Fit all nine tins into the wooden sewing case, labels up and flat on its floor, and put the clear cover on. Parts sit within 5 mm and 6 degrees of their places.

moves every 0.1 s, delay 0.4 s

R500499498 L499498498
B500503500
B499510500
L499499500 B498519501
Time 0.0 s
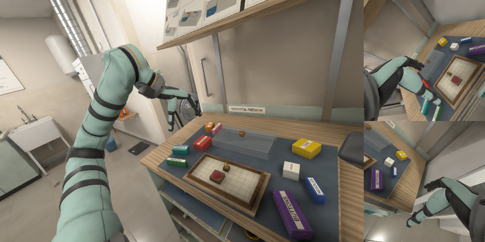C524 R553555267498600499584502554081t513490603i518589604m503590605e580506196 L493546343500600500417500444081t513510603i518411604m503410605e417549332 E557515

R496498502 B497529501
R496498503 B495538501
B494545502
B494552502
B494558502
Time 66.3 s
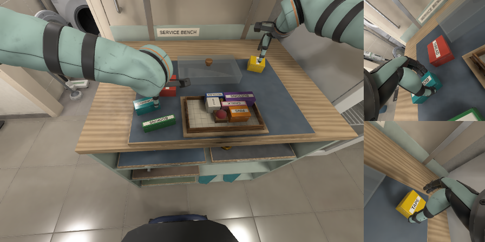C557 R581583384500600500530500595073t512496604i518582605m504582606e597530291 L481590327500600500541500409040t513487605i518434606m503435605e423520285 E497539

Lt500490499i500504499m500503499
Lt501484497i500507498m500505498
Lt501484497i500509498
Lt501484497i499510498m501506499
L500498499
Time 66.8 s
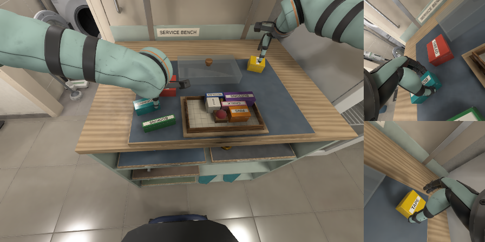C557 R581583384500600500530500595073t512496604i518582605m504582606e597530291 L481591327500600500541500409036t513486604i518438605m503437605e423520285 E497539

L500493499
L502487499500502500500
L507485497500508500500
L512486495500514500500
L518486494501517500500
L524487493500518499500
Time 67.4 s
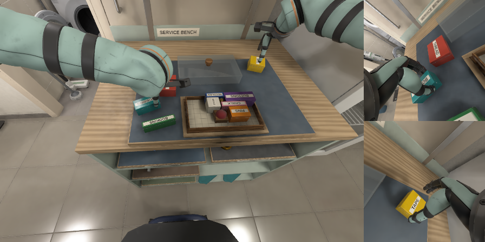C557 R581583384500600500530500595073t512496604i518582605m504582606e597530291 L481588327500600500540500408034t513485604i517438605m504438605e423519285 E497539

L527488493500518500500
L527488493500518500500
L528488492500518499500
L527489492500518499500
L527490492500518499500
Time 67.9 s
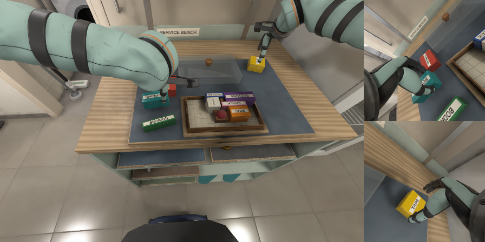C557 R581583384500600500530500595073t512496604i518582605m504582606e597530291 L493582325499600500509500400034t513485604i517438605m504438605e424519285 E497539

L528491492500518499500
L528492492500519500500
L527492492500519500500
L527492492500518499500
L527493492500518499500
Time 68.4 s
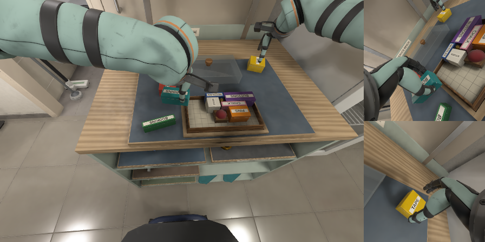C557 R581583384500600500530500595073t512496604i518582605m504582606e597530291 L509577321500600500475500403034t513485604i517438605m504438605e429521287 E497539

L527495492500518499500
L527495492500518499500
L528496492501518499500
L527497492501518500500
L527498492500518500500
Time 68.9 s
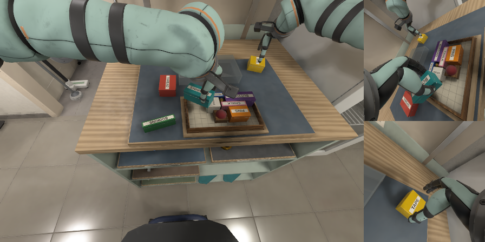C557 R581583384500600500530500595073t512496604i518582605m504582606e597530291 L524574318499600500442499418034t513485604i517438605m504438605e436525290 E497539

L527499492500518499500
L527500493500518499500
L527501493500518499500
L527502492501518499500
L527502492501518500500
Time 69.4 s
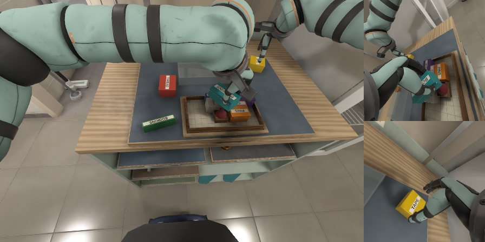C557 R581583384500600500530500595073t512496604i518582605m504582606e597530291 L540573314499600500418500443034t513485604i517438605m504438605e447531292 E497539

L524504493500518500500
L520506493500518499500
L514506495501514499500
L508506497501510499500i500509498m499506498
R499497498 L502504498
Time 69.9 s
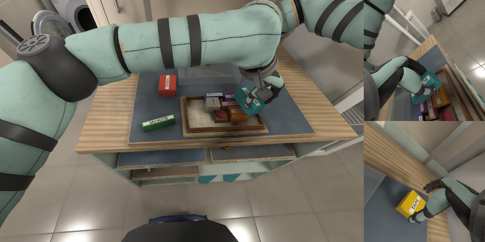C557 R581583384500600500530500595073t512496604i518582605m504582606e597530291 L556575311499600500403499475034t513485604i517438605m504438605e462539291 E497539

L499501498500501500500
L499499499
hold
hold
hold
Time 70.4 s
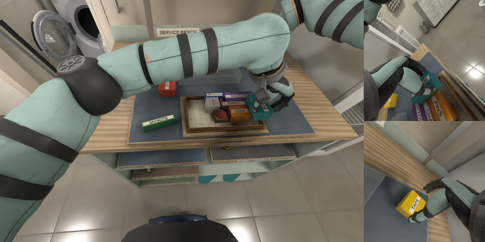C557 R581583384500600500530500595073t512496604i518582605m504582606e597530291 L560578310500600500400500491034t513485604i518438605m503438605e467544290 E497539

L498499498502501500500
L499500497505502501500
L499501497505502501500
L499503498
L499504498
L499504499
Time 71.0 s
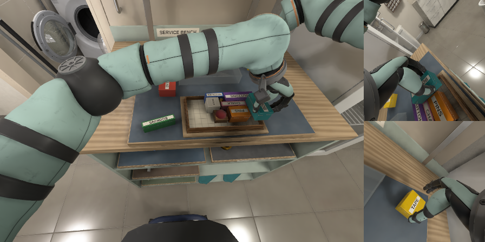C557 R581583384500600500530500595073t512496604i518582605m504582606e597530291 L560579310500600502400500492034t513485604i518438605m503438605e467544290 E497539

L498503500
R499498498 L497503500
L497503499
L498504499
L498504499
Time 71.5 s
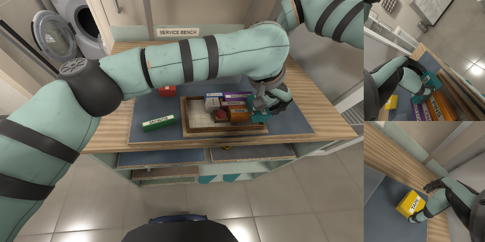C557 R581583384500600500530500595073t512496604i518582605m504582606e597530291 L560581310499600505400499494034t513485604i518438605m503438605e467545290 E497539

L499504499
L499504499
L499503499
L499503499
L499504498
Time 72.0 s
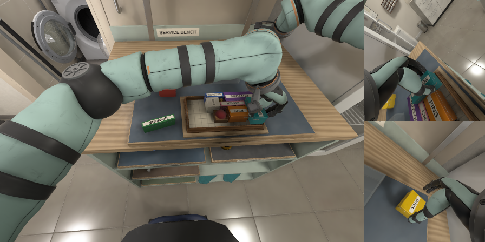C557 R581583384500600500530500595073t512496604i518582605m504582606e597530291 L560584310499600505400499494034t513485604i518438605m503438605e466547291 E497539

L499504498
L499502499
L499500499
hold
hold
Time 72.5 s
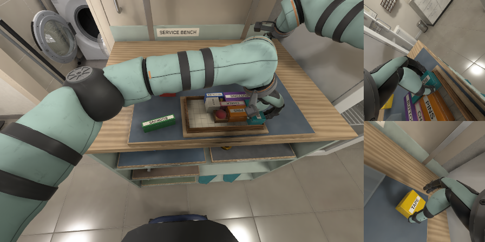C557 R581583384500600500530500595073t512496604i518582605m504582606e597530291 L560588310499600506400499494034t513485604i518438605m503438605e466549291 E497539

R499503499 Lt500491498i500505499m500503499
R500509499t500503500i500498500m500498500 Lt500499500i500501500m500501500
R500513499t500505500i500495500m500496500 Lt500501500i500499500m500499500
R500515499501499501500t500505500m500496500 Lt500501500i500498500m500498500
R500512499t500505500i500496500m500495500 Lt500502500i500498500m500498500
R500506498t500505500i500496500m500495500 Lt500502500i500497500m500497500
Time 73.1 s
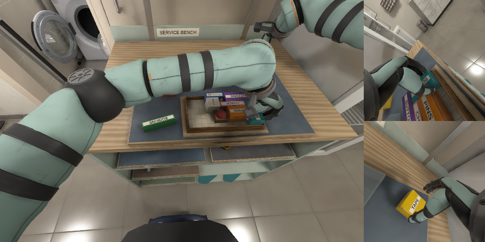C557 R581584384500600500530500595073t512496604i518582605m504582606e597532291 L560588310499600506400499494035t513485604i518438605m502438605e466549291 E497539

R500502498t500505500i500496500m500495500 Lt500505500i500496500m500495500
Rt500499500i500496500m500495500 Lt500503500i500496500m501496500
Ri500495500m500495500
Rt500503500i500499500m499500500
Rt500512500i500498500m500500499
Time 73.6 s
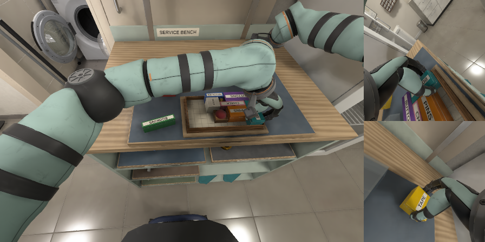C557 R581591385499600500529500596059t513503604i518575605m504575606e598534291 L560588310499600505400499494041t513488605i518435605m502435605e466549291 E497539

Rt501518499i500494500m500498499
Rt501517499i500491500m500495499
Rt501516499i500489500m500493500
R499496498
R498492497m500493499 L499494499
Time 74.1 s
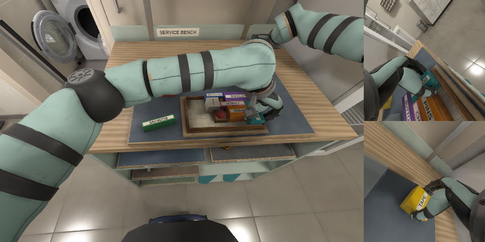C557 R581591385499600500529500596056t513505605i518573605m504573605e598535291 L560588310499600506400499494047t513491605i518431605m503431605e466549291 E497539

R496487496500499500500 L498488498
R490482490500498499500 L493483498
R482479484500496499500 L487480498
R474478477500495500500 L476480496
R468479472500495500500 L466481495
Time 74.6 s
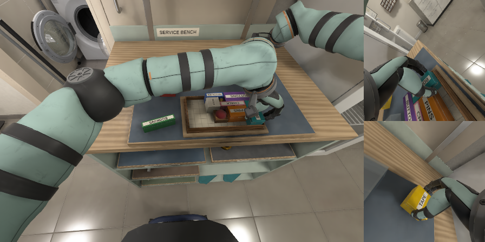C557 R581589384499600500528500596054t513506605i518572606m504573605e598533290 L560586310499600505400499494047t513491605i518431605m503431605e466548291 E497539

R465481469499495500500 L458483495499500500500
R463483468499495500500 L452485495
R463485468499495500500 L450487495
R463487468499495500500 L450489495498500500500
R463490467499495501500 L450490495
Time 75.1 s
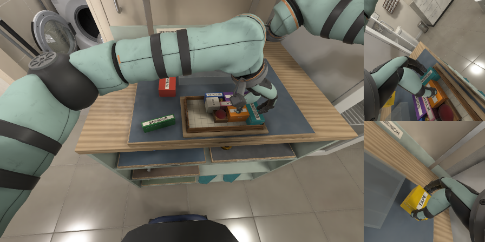C557 R567579372500600501520499598054t513506605i518572606m504573605e603524285 L545577308500600506400500494047t513491605i518431605m503431605e451543293 E497539

R463493467499495501500 L450491495
R463495468499495500500 L451492495
R463497468499494500500 L450493495498500501500
R463499468499494500500 L450494495
R463500468499495500500 L450495494
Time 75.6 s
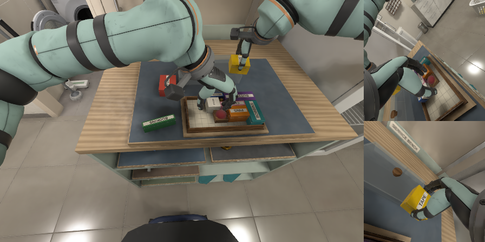C557 R548573354500600501511499599054t513506605i518572606m504573605e603518283 L518571306500600505400501493047t513491605i518431605m503431605e425542290 E497539

R463502467499495500500 L450496494
R464503468500495500500 L451497495498501501500
R468504471500495500500 L451498495
R473506476499495500500 L451498495
R481507483499496500500 L451498495499500500500
